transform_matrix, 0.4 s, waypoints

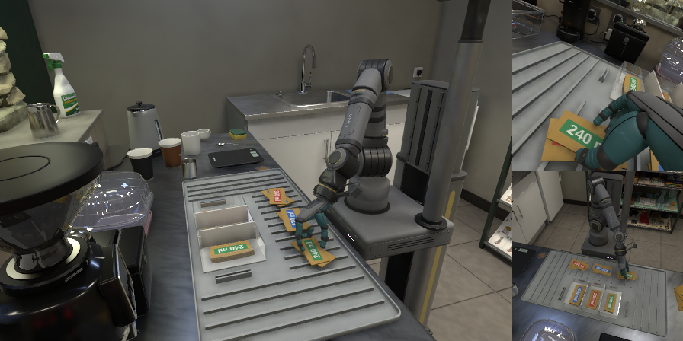R 366 252 30, 1 41 -91, 100 -6 -1, 25, tips 12 13 104, 13 65 105, 5 37 62. Base. Camera 632 835 509, -20 -89 -40, -97 24 -3
matrix: 0.057 0.998 0.014 0.366 0.912 -0.058 0.406 0.252 0.406 -0.011 -0.914 0.030; gripper: 0.025; thumb: 0.012 0.013 0.104; index: 0.013 0.065 0.105; middle: 0.005 0.037 0.062
base: 0.000 0.000 0.000

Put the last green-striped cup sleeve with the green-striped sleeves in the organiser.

matrix: 0.057 0.998 0.015 0.365 0.904 -0.058 0.424 0.252 0.425 -0.011 -0.905 0.025; gripper: 0.008; thumb: 0.013 0.021 0.104; index: 0.013 0.058 0.105; middle: 0.005 0.037 0.060
